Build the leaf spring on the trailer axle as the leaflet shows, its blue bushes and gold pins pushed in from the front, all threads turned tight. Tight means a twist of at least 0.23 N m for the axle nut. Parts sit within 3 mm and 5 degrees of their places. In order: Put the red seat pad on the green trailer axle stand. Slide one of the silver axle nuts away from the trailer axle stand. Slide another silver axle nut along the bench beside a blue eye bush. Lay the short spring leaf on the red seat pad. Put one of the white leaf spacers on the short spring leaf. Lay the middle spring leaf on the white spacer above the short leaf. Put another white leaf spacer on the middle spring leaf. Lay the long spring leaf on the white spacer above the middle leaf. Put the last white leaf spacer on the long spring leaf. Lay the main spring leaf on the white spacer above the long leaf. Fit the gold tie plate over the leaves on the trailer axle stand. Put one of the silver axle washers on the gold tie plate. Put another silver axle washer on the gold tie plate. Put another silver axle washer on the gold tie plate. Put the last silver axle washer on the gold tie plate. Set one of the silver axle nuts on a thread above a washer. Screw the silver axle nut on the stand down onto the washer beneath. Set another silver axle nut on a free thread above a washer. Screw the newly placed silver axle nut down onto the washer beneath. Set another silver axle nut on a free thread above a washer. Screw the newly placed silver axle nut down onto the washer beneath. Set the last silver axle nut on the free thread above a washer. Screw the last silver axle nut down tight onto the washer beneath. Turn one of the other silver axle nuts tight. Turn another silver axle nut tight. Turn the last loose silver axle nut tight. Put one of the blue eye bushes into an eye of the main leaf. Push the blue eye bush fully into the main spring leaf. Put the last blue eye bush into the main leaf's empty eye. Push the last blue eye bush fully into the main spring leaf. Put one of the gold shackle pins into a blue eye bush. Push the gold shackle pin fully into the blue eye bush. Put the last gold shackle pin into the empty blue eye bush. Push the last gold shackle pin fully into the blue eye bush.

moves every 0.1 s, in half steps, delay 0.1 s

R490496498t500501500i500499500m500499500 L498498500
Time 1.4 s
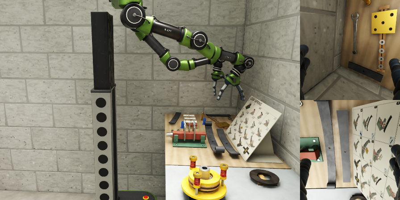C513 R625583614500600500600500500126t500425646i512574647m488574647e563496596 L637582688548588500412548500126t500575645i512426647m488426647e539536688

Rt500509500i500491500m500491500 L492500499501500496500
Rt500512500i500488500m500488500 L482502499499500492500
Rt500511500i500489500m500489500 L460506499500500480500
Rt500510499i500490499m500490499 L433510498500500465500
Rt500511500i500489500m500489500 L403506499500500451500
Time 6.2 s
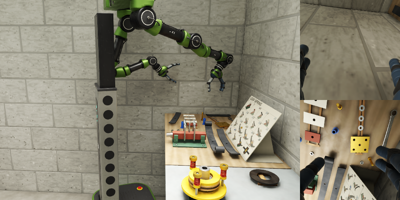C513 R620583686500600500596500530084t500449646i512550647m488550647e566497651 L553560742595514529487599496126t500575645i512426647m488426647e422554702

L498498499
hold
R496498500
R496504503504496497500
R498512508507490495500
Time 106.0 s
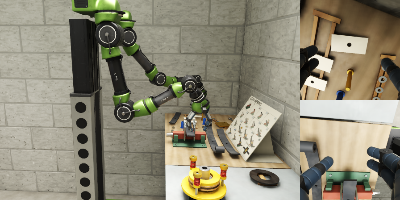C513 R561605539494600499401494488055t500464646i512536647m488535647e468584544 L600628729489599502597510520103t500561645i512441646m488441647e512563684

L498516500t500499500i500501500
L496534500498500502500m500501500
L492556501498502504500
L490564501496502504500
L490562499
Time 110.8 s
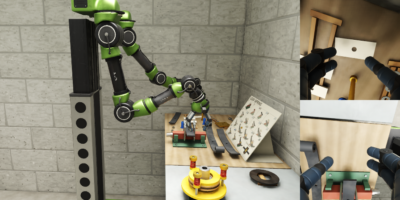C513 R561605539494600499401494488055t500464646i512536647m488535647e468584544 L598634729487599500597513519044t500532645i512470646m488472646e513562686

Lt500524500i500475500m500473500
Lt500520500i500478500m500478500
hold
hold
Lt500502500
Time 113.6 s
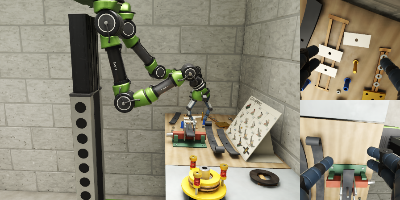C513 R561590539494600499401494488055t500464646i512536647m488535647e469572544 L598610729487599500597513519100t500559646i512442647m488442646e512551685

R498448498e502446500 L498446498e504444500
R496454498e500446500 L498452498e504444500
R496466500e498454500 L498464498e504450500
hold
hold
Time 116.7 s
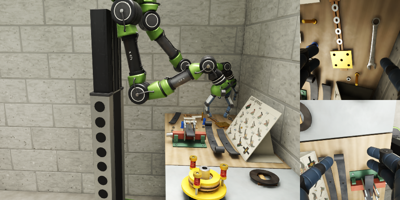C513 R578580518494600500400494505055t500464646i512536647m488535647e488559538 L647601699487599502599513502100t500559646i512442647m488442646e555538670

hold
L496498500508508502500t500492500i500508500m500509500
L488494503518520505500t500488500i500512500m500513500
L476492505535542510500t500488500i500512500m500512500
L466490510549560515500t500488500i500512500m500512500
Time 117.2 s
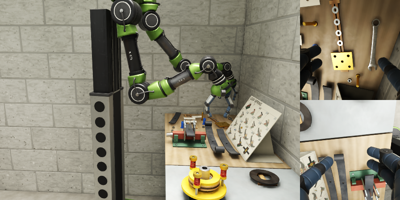C513 R579580518494600500400494505055t500464646i512536647m488535647e488559538 L647601700486599507599514499088t500553646i512448647m488449646e554538669

L461490512559576519500t500488500i500512500m500511500
L459490514565584523500t500495500i500504500m500504500
L457494516565588527500t500482497i500513498m500514498
L457496516564590531500t500497500i500502500m500502500
L455498518562592535500t500483496i500514498m500514498
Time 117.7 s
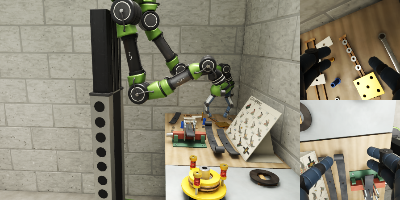C513 R578580518494600500400494505055t500464646i512536647m488535647e488559538 L640599703489585552584536459058t500537645i512462646m488463646e546546662

L455500520560592537500t500505501i500498501m500497501
L453502522556592539500t500506501
L453506522554592541500
L453508522552594543500
L453512522550594545500
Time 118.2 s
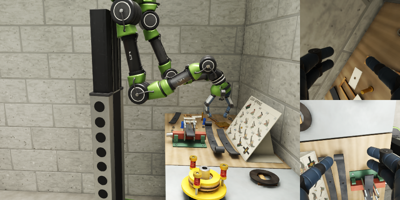C513 R578580518494600500400494505055t500464646i512536647m488535647e488559538 L631599709517556581534574442054t500536645i512465647m488465646e530554657

L455514524547594548500
L453518526545592550500
L455520526541592554500
L453524528539592556500
L455526528535592558500
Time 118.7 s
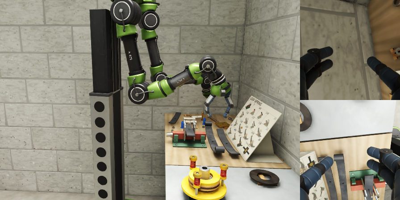C513 R578580518494600500400494505055t500464646i512536647m488535647e488559538 L623602714555542572471591470056t500537645i512464647m488464647e514559655

L455530528533592560500
L457532528531592562500
L459536528529592565500
L459540528526590567500
L461542528522590569500
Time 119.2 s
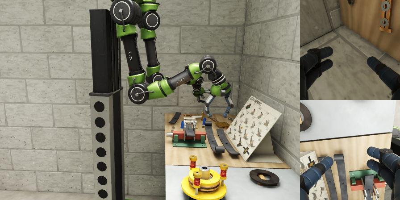C513 R578580518494600500400494505055t500464646i512536647m488535647e488559538 L614609719572557539432569524056t500537645i512464647m488464647e508560656

L461544528520588571500
L463546528518588573500
L463548528514586575500
L463550526512584577500
L465550526508580578500
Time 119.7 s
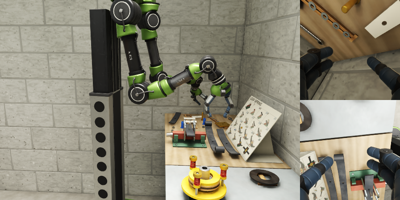C513 R579580518494600500400494505055t500464646i512536647m488535647e488559538 L606619725550586508440527575056t500537645i512464647m488464647e515558662

L467548522506574574500
L475536517503560558500
L481526511502542542500
L488512505501524522500
hold
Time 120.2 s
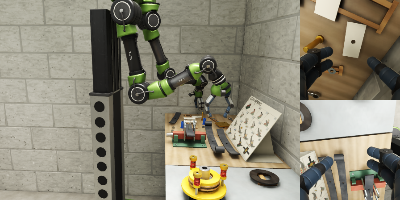C513 R579580518494600500400494505055t500464646i512536647m488535647e488559538 L600629729505600497477504597056t500537645i512464647m488464647e528553670

hold
L498498498
hold
hold
L498512500
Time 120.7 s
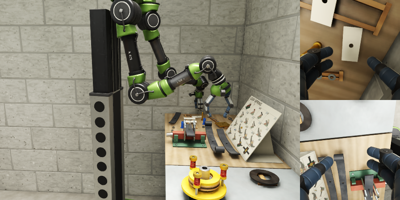C513 R578580518494600500400494505055t500464646i512536647m488535647e488559538 L599630729500600498482502598056t500537645i512464647m488464647e529553670

L498528500
L498554500
L498568500502500500500
L498570500
L498560498
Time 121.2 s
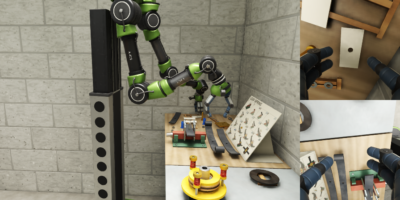C513 R578580518494600500400494505055t500464646i512536647m488535647e488559538 L599639730500600498482502598056t500537645i512464647m488464647e532551672

L498542498
L498528498
L496514498
Lt500496500i500504500m500504500
Lt500495500i500505500m500505500
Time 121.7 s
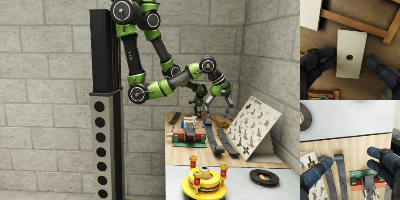C513 R578580517494600500400494505055t500464646i512536647m488535647e488559538 L599646730501600499482501598055t500537645i512465647m488464647e537548674

Lt500495500i500505500m500505500
Li500505500m500505500
Lt500495500i500505500m500505500
Li500505500m500505500
Li500505500m500505500
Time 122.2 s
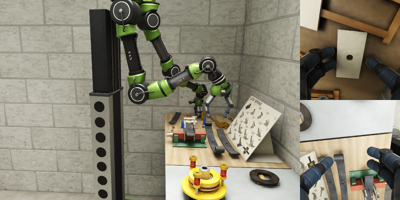C513 R578580517494600500400494505055t500464646i512536647m488535647e488559538 L599646730500600499482501598049t500535645i512467647m488471647e537548674

Lt500495500i500505500m500505500
Li500505500m500505500
Lt500500501i500505500m500505500
Lt500501500i500505500m500505500
Li500505500m500505500
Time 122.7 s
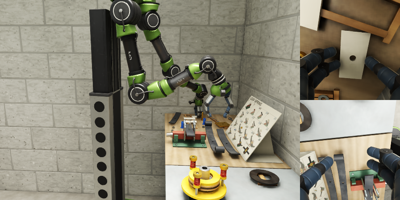C513 R578580517494600500400494505055t500464646i512536647m488535647e488559538 L599646730500600499482501598042t500533645i512470647m488478647e537548674

L496508498i500505500m500505500
Li500505500m500500499
Li500505500m500499500
Li500505500
hold
Li500506500
hold
Li500506500
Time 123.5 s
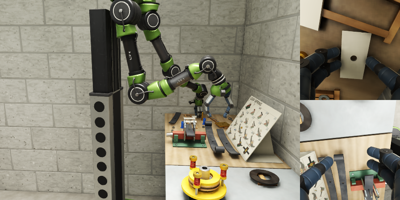C513 R578580517494600500400494505055t500464646i512536647m488535647e488559538 L599646729500600499482501598040t500535645i512476647m488479647e537548675

hold
Li500506500
hold
Li500506500
Li500506500
hold
Li500506500
Li500506500
Li500507499
hold
Li500502499m500501500
Lt500494499i500505498m500505498
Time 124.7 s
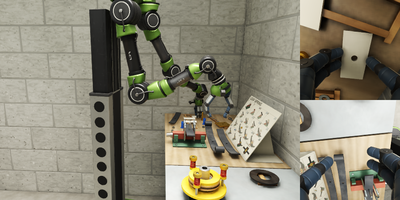C513 R578580517494600500400494505055t500464646i512536647m488535647e488559538 L599646729500600498482502598038t500535645i512481647m488479647e537548675

Lm500505499
hold
Lm500502500
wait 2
L496500498
L496492498
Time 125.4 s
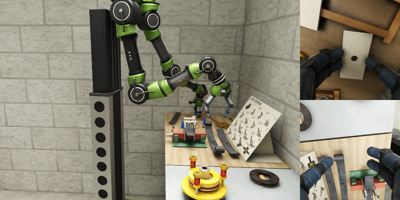C513 R578580517494600500400494505055t500464646i512536647m488535647e488559538 L599646730501600499482501598035t500533645i512482646m488481646e537548675

L496482498
L496470498i500504499m500503499
L496462498t500496500i500504500m500504499
L496460498t500496500i500504500m500504499
L496472498t500497501i500502501m500503501
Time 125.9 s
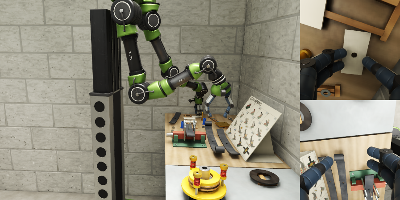C513 R579580518494600500400494505055t500464646i512536647m488535647e488559538 L599641730500600498482502598025t500528644i512487645m488485645e534550673

Lt500497501i500502501
Lt500497501i500503501m500502501
Lt500496501i500504501m500504501
Lt500496500i500504500m500505500
Lt500495500i500505500m500505500
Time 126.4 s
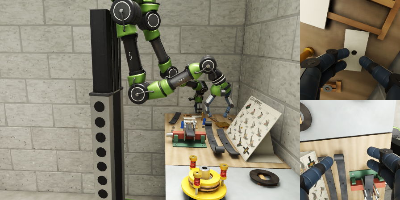C513 R579580518494600500400494505055t500464646i512536647m488535647e488559538 L599639730500600498482502598016t500523646i512491647m488488647e532551672

Lt500495500i500504500m500506500
Lt500495500i500503500m500505500
Lt500495500
Lt500495500
L498494500t500501500i500488500m500489500
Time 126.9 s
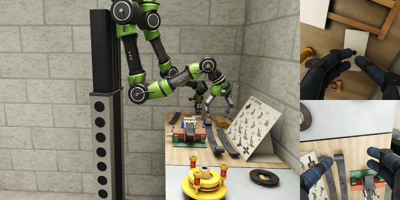C513 R578580518494600500400494505055t500464646i512536647m488535647e488559538 L599639730500600498482502598003t500516645i512496647m488495647e532551672

L498484500t500511500i500480500m500480500
L498470502502502500500t500520500i500473500m500473500
L496450506t500522500i500475500m500475500
L496438508502504500500t500515500
L496440508
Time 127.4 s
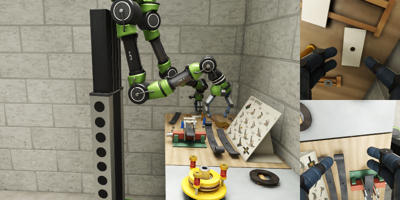C513 R579580518494600500400494505055t500464646i512536647m488535647e488559538 L599634730500600499482501598050t500535646i512468647m488468647e531552671

L498454504502502500500
L498474502
hold
hold
hold
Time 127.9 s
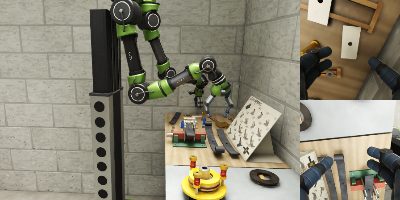C513 R579580518494600500400494505055t500464646i512536647m488535647e488559538 L599627731500600500484500599059t500539646i512462647m488463647e529553670

Lt500501500i500499500m500499500
Lt500508502i500492502m500492502
Lt500520503i500480503m500480503
Lt500527501i500475501m500474501
Lt500525499i500475499m500475499
Lt500518497i500481497m500481497
hold
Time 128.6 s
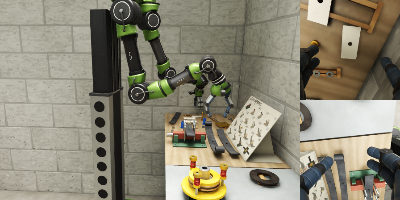C513 R579580518494600500400494505055t500464646i512536647m488535647e488559538 L599627731500600500484500599111t500565648i512437649m488437649e529553670

hold
hold
L498500498t500495500i500505500m500505500
L498502498t500489500i500512500m500511500
L498508498t500489500m500511500
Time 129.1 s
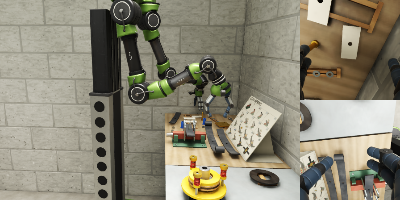C513 R579580518494600500400494505055t500464646i512536647m488535647e488559538 L599627731500600500484500599125t500571646i512430647m488430647e529553670

L498512500t500490499i500510499m500510499
L498516500t500490499i500510499m500510499
L498516500t500489500i500511500m500511500
L498516498t500488500i500512500m500512500
L498516498t500488498i500513497m500512498
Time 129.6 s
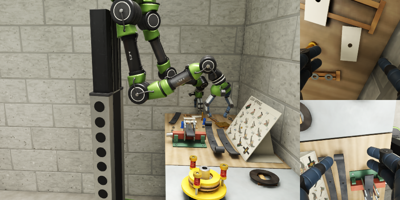C513 R579580518494600500400494505055t500464646i512536647m488535647e488559538 L599630731500600500484500599089t500554646i512448647m488447647e530552671

L498516498t500488494i500512493m500512494
L498516498t500487487i500513486m500513487
L498516500t500491494i500504499m500505498
L498516500t500486497i500509499m500509498
L498516500t500497494i500503494m500503493
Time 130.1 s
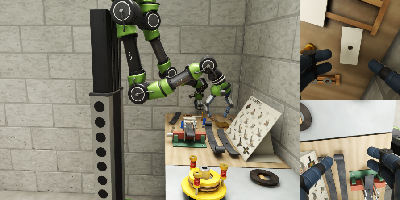C513 R579580518494600500400494505055t500464646i512536647m488535647e488559538 L599634731500600500484500599055t500536636i512464639m488464639e531552671

L498516498t500492496i500508495m500508496
L498516498t500505497i500497497m500497497
L496516498t500499498i500500499m500501499
L498516498500500500500t500489494i500508497m500508496
L498516498t500500499i500500499m500500499
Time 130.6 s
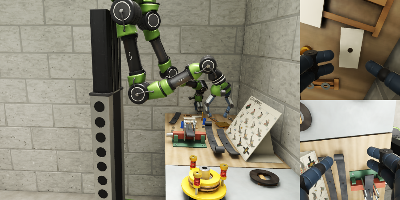C513 R579580518494600500400494505055t500464646i512536647m488535647e488559538 L599638731500600500484500599045t500531632i512469634m488469634e532551672

L498516500t500505500i500497498m500497498
L498516498t500509501
L498516500
L498516498
L498516498
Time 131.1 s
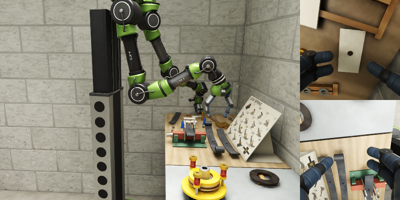C513 R579580518494600500400494505055t500464646i512536647m488535647e488559538 L599642731500600500484500599048t500533630i512468631m488468631e534550673

L498516498
L498512498
L498508500
hold
hold
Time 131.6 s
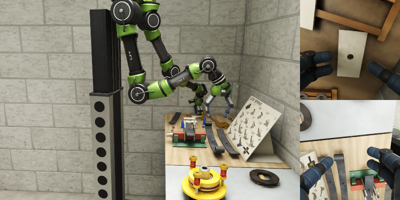C513 R579580518494600500400494505055t500464646i512536647m488535647e488559538 L599645731500600500484500599049t500534630i512468631m488468631e536549674

L496500498
hold
hold
hold
L498504498
L498512498
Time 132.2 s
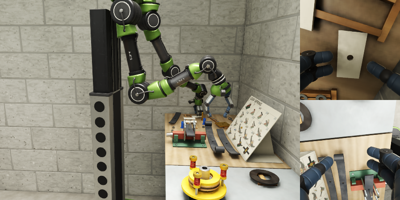C513 R579580518494600500400494505055t500464646i512536647m488535647e488559538 L599645731500600500484500599049t500534630i512468631m488468631e536549675

L498520500
L498522500
L498518500
L498514498
hold
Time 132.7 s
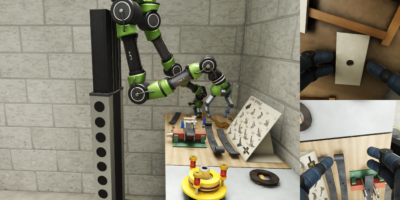C513 R579580518494600500400494505055t500464646i512536647m488535647e488559538 L599650732500600500484500599048t500533630i512468631m488468631e539546677

hold
hold
Lt500496500i500504499m500504499
Lt500495500
Li500504500m500504500
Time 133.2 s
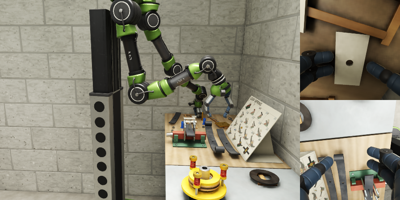C513 R578580518494600500400494505055t500464646i512536647m488535647e488559538 L599650732500600501483499599045t500532629i512469631m488470631e540546677

Lt500495500i500505500m500505500
Lt500495500i500505500m500505500
Li500505500m500505500
Lt500500501i500501500m500501500
Lt500498499i500501499m500501499
Lt500497499i500502499m500502499
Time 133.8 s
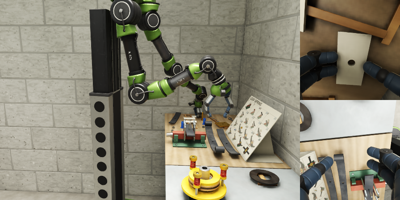C513 R578580517494600500400494505055t500464646i512536647m488535647e488559538 L599650732500600501484499599036t500528629i512475630m488474631e540546677

Lt500496499i500503499m500503499
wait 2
L496496496
L496490496
L496482498
L496476498t500497499i500502499m500503499
L496472500
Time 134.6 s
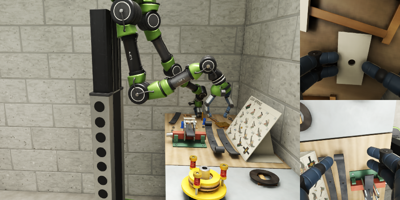C513 R579580518494600500400494505055t500464646i512536647m488535647e488559538 L599648731500600500484500599033t500526629i512476630m488476630e539547676

L496474496
L498474498
L498474498
L498482498i500502500
hold
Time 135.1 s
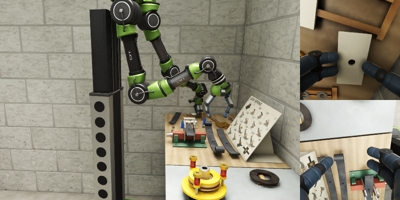C513 R578580518494600500400494505055t500464646i512536647m488535647e488559538 L599643731500600500484500599033t500526629i512476630m488476630e535549674

hold
hold
L488498499500504500500
L476498497500508500500
L456500494500514500500
